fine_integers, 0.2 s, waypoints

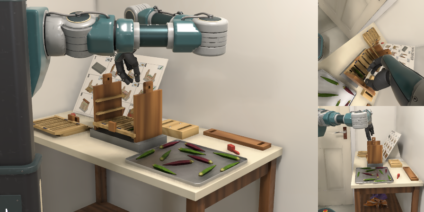R 382 -304 1023, 0 -32 -95, 65 72 -25, 21, tips 15 28 125, 24 65 126, 6 64 125, -10 40 66, -21 39 60. Base. Camera -1221 -310 1342, 97 -5 -25, -5 -100 0
38250,-30368,102277,10294,28123,-4684,2123,1500,2835,12485,2370,6478,12557,592,6439,12548,-1012,4004,6609,-2146,3917,5980,0,0,0

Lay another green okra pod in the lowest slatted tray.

32545,-33899,101201,9076,29144,-2940,2149,1502,2840,12485,2377,6526,12495,590,6442,12545,-1016,3995,6604,-2072,3923,5917,-7,-6,-3
